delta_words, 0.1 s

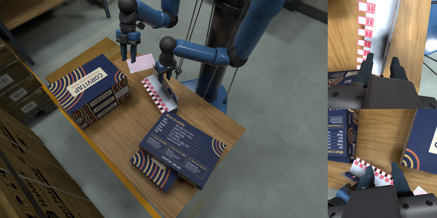R -167 698 670, -8 89 -44, -92 10 38, 36. L -6 864 687, -7 100 -4, 87 8 49, 36. Base. Camera 1694, -1 86 50, 100 1 0

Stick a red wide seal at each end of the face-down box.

R right 8 down 37 near 7 tipaway 5 ccw 8 tipright 2 L left 14 up 12 near 26 tipaway 2 tipright 4 B500500500
